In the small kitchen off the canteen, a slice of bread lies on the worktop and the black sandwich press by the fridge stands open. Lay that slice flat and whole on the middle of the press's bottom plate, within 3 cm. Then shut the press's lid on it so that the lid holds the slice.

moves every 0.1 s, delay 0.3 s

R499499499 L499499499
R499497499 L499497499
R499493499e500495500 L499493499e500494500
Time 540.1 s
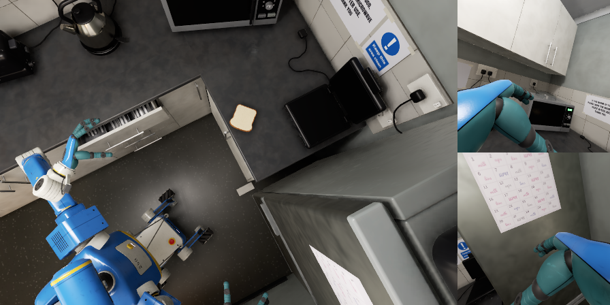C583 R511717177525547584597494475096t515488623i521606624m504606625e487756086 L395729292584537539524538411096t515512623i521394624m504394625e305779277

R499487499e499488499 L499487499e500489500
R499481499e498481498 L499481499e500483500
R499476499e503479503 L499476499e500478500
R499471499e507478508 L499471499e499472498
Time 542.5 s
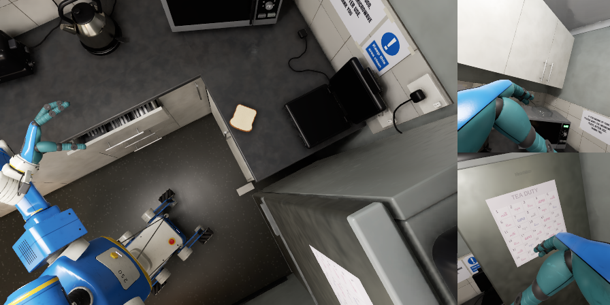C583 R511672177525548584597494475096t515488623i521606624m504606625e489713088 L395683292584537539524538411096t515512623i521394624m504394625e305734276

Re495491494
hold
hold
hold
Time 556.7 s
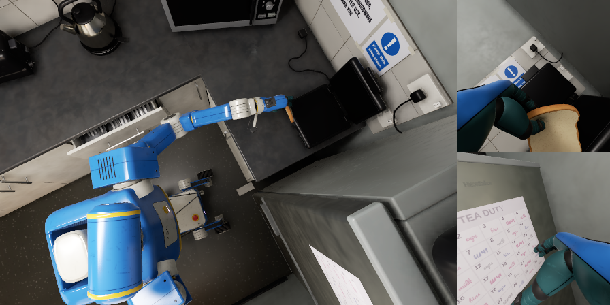C583 R542666167562548562573494432096t515488623i521606624m504606625e478705097 L563780336560579516424562480005t515464624i521445625m504444625e444798320

B519513483
hold
hold
hold
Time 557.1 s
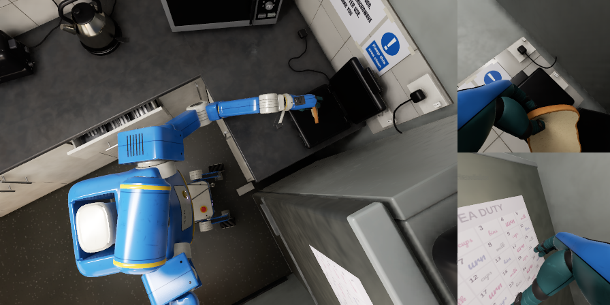C583 R550666169568548555565494424096t515488623i521606624m504606625e477705107 L589780335561579509422562488005t515464624i521445625m504444625e468798331

hold
hold
hold
hold
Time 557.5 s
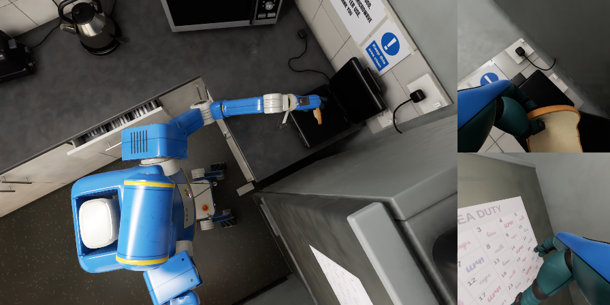C583 R549666168569547554564494424096t515488623i521606624m504606625e477705108 L591779334561579509422562489005t515464624i521445625m504444625e471798332

hold
hold
hold
hold
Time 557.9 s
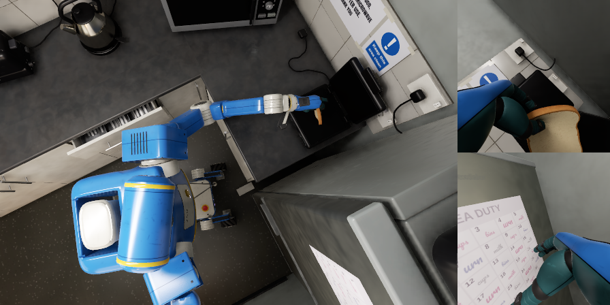C583 R551666168569548554564494424096t515488623i521606624m504606625e478705108 L591780334561579509422562489005t515464624i521445625m504444625e471798332

hold
hold
hold
hold
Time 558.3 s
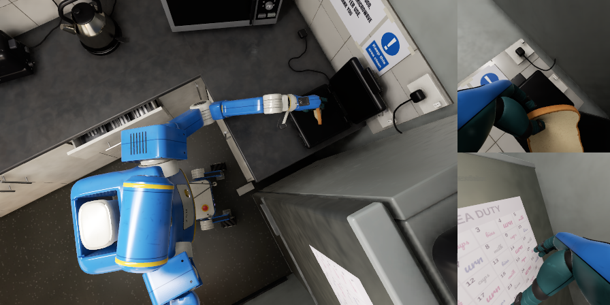C583 R550666168569547554564494424096t515488623i521606624m504606625e478705108 L591779334561579509422562489005t515464624i521445625m504444625e471798332

hold
hold
hold
hold
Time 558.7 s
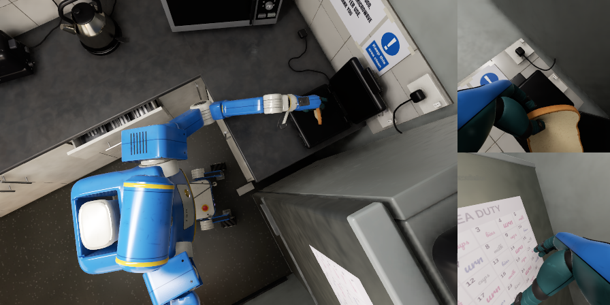C583 R550666168569547554564494424096t515488623i521606624m504606625e478705108 L591779334561579509422562489005t515464624i521445625m504444625e471798332

hold
L510500503500496500500
L522502507500491501500
L536504509499487501500
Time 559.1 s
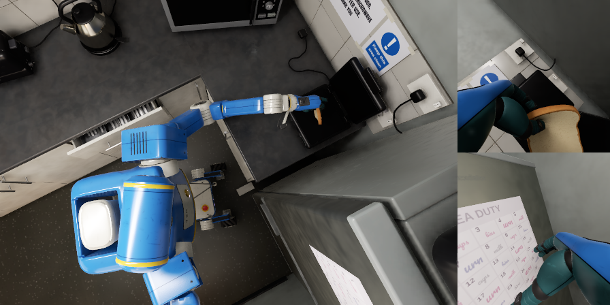C583 R550666168569548554564494424096t515488623i521606624m504606625e478705108 L591780334561579509422562489005t515464624i521445625m504444625e471798332

L541505511499485502500
L542505511500485502500
L538504511500485501500
L530503508500488501500
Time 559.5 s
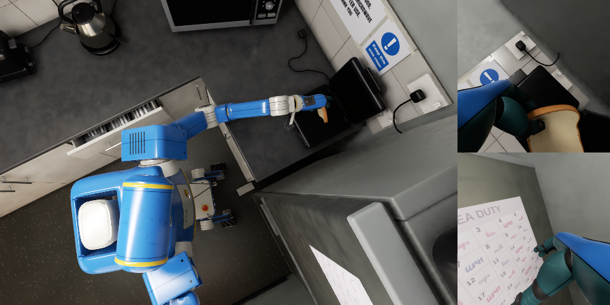C583 R550666168569547554564494424096t515488623i521606624m504606625e478705108 L598781336559579514423561481005t515464624i521445625m504444625e478797328

L520502505500491500500
L503505500501495499500
L487510495501498498500
L476515490502500497500
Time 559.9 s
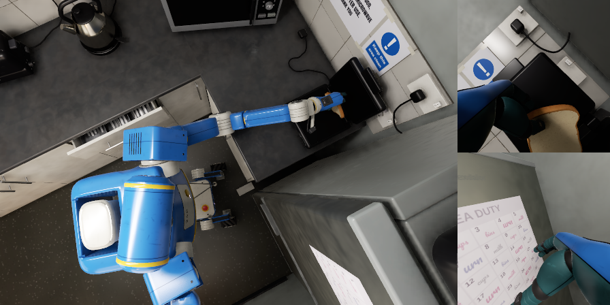C583 R550666168569548554564494424096t515488623i521606624m504606625e478705108 L613783340554581524426559466005t515464624i521445625m504444625e492791318

L471517488502500496500
L469517486502500495500
L469518485502500494500
L471520486503500494500
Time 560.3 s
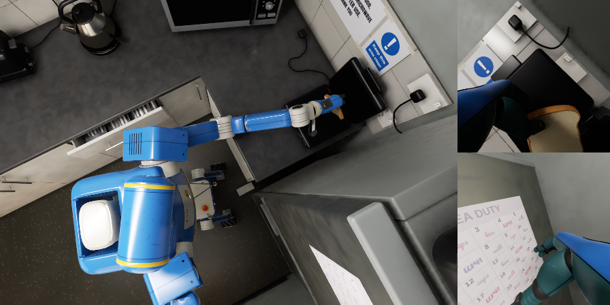C583 R550666168569548554564494424096t515488623i521606624m504606625e477705108 L611787339554580527429561464005t515464624i521445625m504444625e490794315

L473523487503500494500e467523489
L475526490503500494500e467518496
L478529491503500494500e469515497
L483528494503500495500e475511498
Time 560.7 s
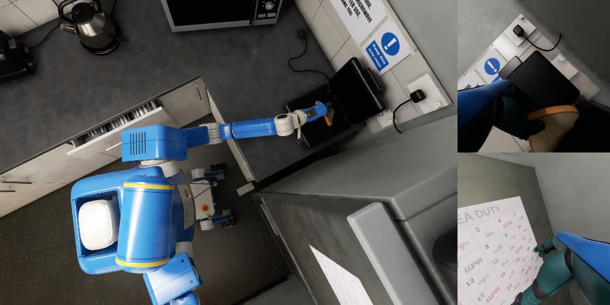C583 R550666168569547554564494424096t515488623i521606624m504606625e478705108 L600794333560575530433567466005t515464624i521445625m504444625e477805311

L489523495502500496500e483507499
L494514498e491503502
hold
L499500500
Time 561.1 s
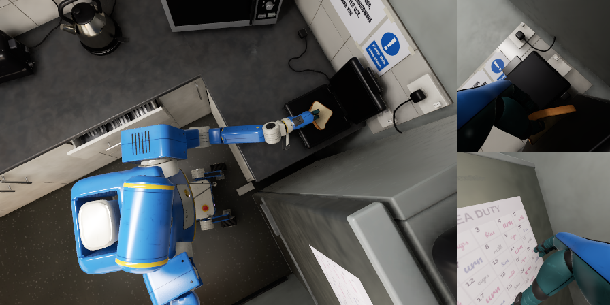C583 R550666168569547554564494424096t515488623i521606624m504606625e477705108 L592805329565568533439573469005t515464624i521445625m504444625e465812309

hold
hold
L501495502t500501500i500499500m500499500
L503493503t500505500i500494500m500494500
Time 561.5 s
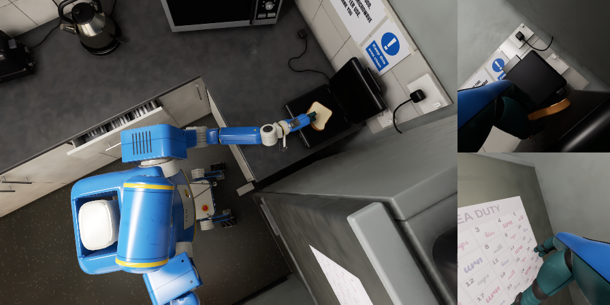C583 R550666168569548554564494424096t515488623i521606624m504606625e478705108 L591809328566567534440574470005t515464624i521445625m504444625e463813309

L500493502t500509500i500488500m500489500
L494495499t500510500i500487500m500489500
L485496494
L478495491i500496500
